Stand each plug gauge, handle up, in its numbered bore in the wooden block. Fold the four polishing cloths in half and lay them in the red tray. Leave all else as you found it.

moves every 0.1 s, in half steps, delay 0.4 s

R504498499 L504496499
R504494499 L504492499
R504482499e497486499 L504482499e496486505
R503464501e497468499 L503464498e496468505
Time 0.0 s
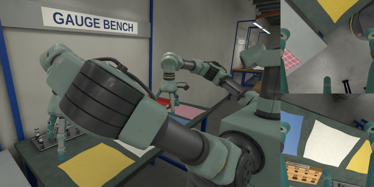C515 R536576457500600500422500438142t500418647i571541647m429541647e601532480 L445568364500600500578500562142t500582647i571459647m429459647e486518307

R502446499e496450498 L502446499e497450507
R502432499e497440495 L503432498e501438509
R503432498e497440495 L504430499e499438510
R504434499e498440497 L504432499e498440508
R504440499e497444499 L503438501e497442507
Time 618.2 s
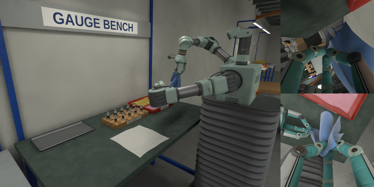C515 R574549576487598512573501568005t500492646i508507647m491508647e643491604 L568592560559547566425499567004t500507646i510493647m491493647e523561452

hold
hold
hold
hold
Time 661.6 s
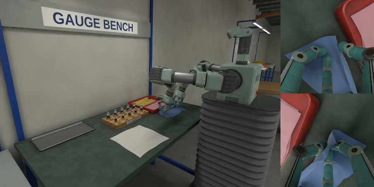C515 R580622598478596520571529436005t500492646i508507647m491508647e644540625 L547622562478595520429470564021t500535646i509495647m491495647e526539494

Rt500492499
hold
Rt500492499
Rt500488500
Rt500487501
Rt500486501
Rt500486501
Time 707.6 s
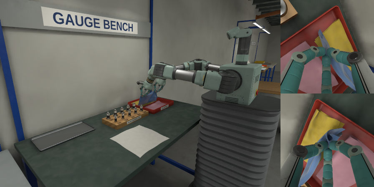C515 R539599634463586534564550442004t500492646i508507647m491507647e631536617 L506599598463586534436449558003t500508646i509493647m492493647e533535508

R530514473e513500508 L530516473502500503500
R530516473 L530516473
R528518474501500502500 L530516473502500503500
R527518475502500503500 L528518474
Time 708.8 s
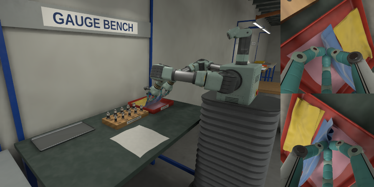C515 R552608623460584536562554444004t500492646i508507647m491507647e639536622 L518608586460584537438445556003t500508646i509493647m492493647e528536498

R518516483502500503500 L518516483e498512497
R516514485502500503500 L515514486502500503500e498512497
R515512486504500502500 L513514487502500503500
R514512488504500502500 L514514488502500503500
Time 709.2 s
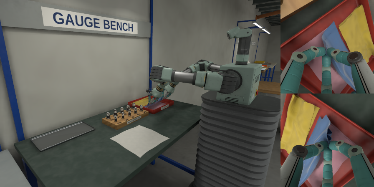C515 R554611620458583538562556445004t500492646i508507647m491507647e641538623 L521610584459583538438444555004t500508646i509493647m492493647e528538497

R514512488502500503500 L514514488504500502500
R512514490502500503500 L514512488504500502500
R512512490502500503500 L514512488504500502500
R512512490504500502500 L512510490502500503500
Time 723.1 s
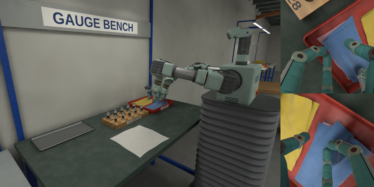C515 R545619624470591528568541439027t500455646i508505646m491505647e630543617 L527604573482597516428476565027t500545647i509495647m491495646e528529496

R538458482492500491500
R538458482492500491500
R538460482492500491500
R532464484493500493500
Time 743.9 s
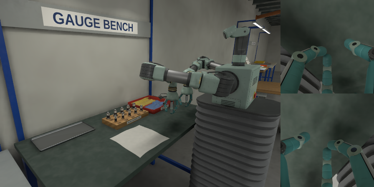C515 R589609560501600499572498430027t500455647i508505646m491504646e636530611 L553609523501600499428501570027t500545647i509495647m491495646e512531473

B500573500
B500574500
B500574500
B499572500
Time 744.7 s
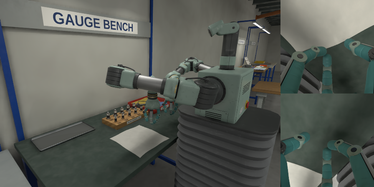C515 R551609518502600499572498430027t500455647i508505646m491504646e599530570 L515609481501600499428501570027t500545647i509495647m491495646e475531432

B500552500
B500545500
B500538500
B500531501
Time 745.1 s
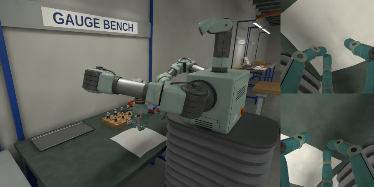C515 R536609500502600499572498430027t500455647i508505646m491504646e581530550 L499609463501600500428501570027t500545647i509495647m491495646e456531412

B500523500
B500514500
B500506500
hold
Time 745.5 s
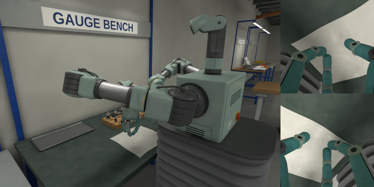C515 R523609486502600499572498430027t500455647i508505646m491504646e568530536 L487609449501600500428501570027t500545647i509495647m491495646e444531398

hold
hold
hold
hold
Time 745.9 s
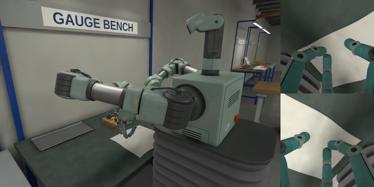C515 R518609481502600499572498430027t500455647i508505646m491504646e564530531 L482609444501600500428501570027t500545647i509495647m491495646e439531393

R502504499 L502504499
R506512501 L506512501
R508528504 L508526504
R509538506 L511538505
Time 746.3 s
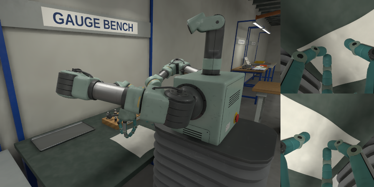C515 R519609482501600499572498430027t500455647i508505646m491504646e564530531 L483609445501600499428501570027t500545647i509495647m491495646e439531393

R512546507 L511546505
R512548507 L512550507
R509542503 L509542506
R507534503 L507534503
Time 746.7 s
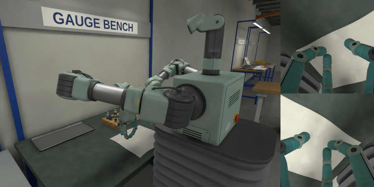C515 R519612482501600499572498430027t500455647i508505646m491504646e564531531 L483612445501600499428501570027t500545647i509495647m491495646e439532394

R506524501 L506524501
R503518501 L504518499
R502514499 L503514501
R502512499 L502512499
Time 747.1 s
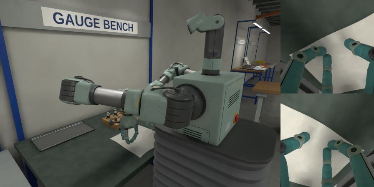C515 R520620483502600499572498430027t500455647i508505646m491504646e564536532 L484620446501600499428501570027t500545647i509495647m491495646e440538397

R502510499 L502512499
R502510499 L502512499
R502510499 L502510499
R503510498 L502508499
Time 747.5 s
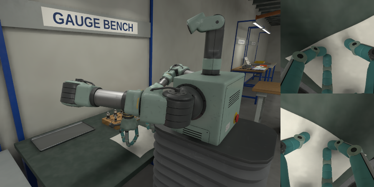C515 R521623484502600499572498430027t500455647i508505646m491504646e564539532 L485623447501600499428501570027t500545647i509495647m491495646e440541398

hold
L501502497
R502502499
hold
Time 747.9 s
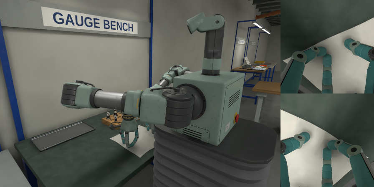C515 R521625484502600499572498430027t500455647i508505646m491504646e564541532 L485625447501600499428501570027t500545647i509495647m491495646e440543398

hold
Lt500487500
hold
hold
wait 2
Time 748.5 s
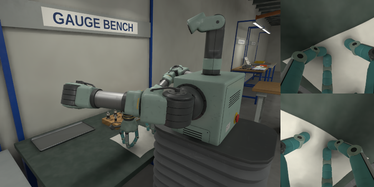C515 R521625484501600499572499430027t500455647i508505646m491504646e564541532 L485625447501600500428501570027t500545647i509495646m491495646e440543398

hold
hold
hold
hold
Rt500513500
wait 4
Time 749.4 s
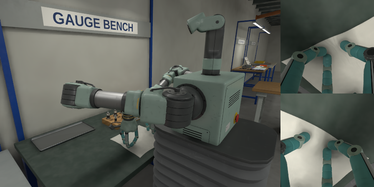C515 R521625484501600499572499430027t500455647i508505646m491505646e564541532 L484625447500600500428500570022t500537647i509495646m491495646e440543398

hold
hold
hold
hold
hold
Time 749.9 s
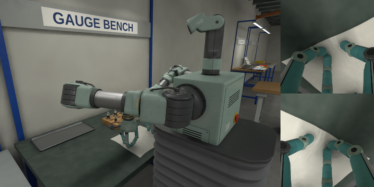C515 R520625484500600500572500430022t500463647i508505646m491505646e564541532 L484625447500600500428500570021t500536647i509495646m491495646e440543398

R506504494499498498500
hold
L504504495500498500500
R506502494499500498500
hold
R505502497
L504502495
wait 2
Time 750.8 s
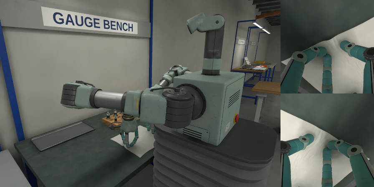C515 R520625484500600500572500431021t500463647i508505646m491505646e564541532 L484625447500600501428499569021t500536647i509495646m491495646e440543398

Lt500489499
hold
hold
hold
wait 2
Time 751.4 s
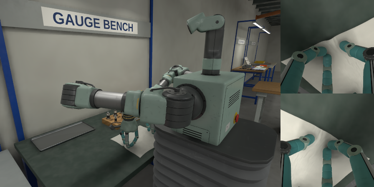C515 R520625484500600500572500431021t500464647i508505646m491505646e564541532 L484625447500600501428499569021t500535647i509495646m491495646e440543398

hold
hold
hold
Rt500511499
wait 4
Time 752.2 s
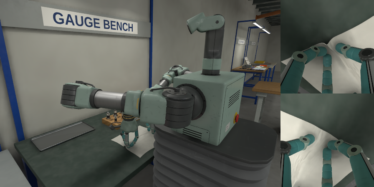C515 R520625484500600500572500431021t500464647i508505646m491505646e564541532 L484625447500600501428499569015t500527647i509495646m492495646e440543398

hold
hold
hold
hold
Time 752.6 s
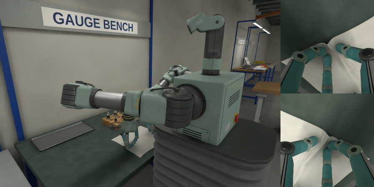C515 R520625484500600500572500431015t500472647i508505646m491505646e564541532 L484625447500600501428499569015t500527647i509495646m492495646e440543398

Lt500489500
hold
hold
Lt500493499
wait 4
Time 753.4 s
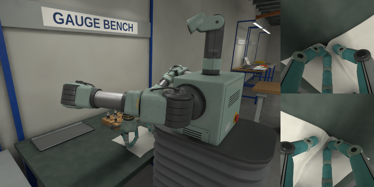C515 R520625484500600500572500431015t500472647i508505646m491505646e564541532 L484625447500600501428499569010t500520648i509495646m492495646e440543398

hold
Rt500511500
hold
Rt500512499
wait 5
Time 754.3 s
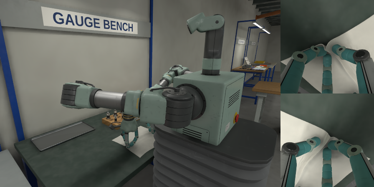C515 R520625484500600500572500431012t500476648i508505646m491505646e564541532 L484625447500600501428499569010t500519648i509495646m492495646e440543398

hold
Lt500485496
hold
Lt500486496
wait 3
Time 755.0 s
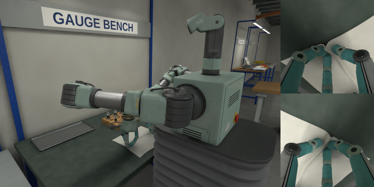C515 R520625484500600500572500431010t500480648i508505646m491505646e564541532 L484625447500600501428499569008t500517647i509495646m492495646e440543398

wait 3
Rt500514497
hold
Rt500514496
hold
hold
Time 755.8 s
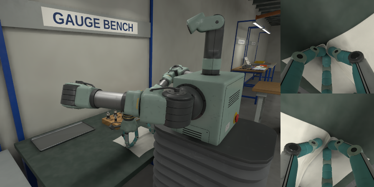C515 R520625484500600500572500431010t500480648i508505646m491505646e564541532 L484625447500600501428499569005t500510647i509494647m492494647e440543398

hold
hold
hold
hold
R505498497 L504498495
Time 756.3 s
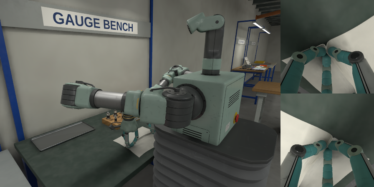C515 R520625484500600500572500431004t500489647i508506646m492506647e564541532 L484625447500600501428499569005t500510647i509494647m492494647e440543398

R505494497500500500500 L503494493
R505488497 L504488495
R503482498 L502482496
R501478497 L503480498
R501478497 L502480499
R501480497 L502480499501500502500
R502478499501500502500 L502478499
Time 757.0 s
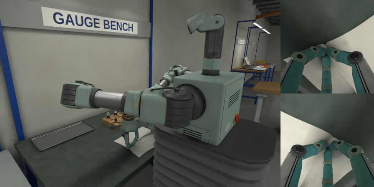C515 R521625484501600500572499431004t500490647i508507647m492507647e564541532 L485625447500600500428500569004t500509646i509493647m492493647e440543398

R502474499 L501474497
R502468499 L501468497
R502464499 L501464497
R501464497 L503462498
